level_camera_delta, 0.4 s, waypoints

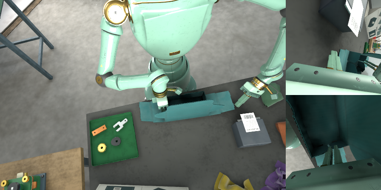R -18 880 304, 5 95 -31, 14 -32 -94, 7. L 360 915 322, -56 67 -48, -74 -67 -9, 0. Base. Camera 941, -13 91 40, 99 14 0

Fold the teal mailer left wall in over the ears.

R499510501502500501502 L473478496500501502501 B500500500
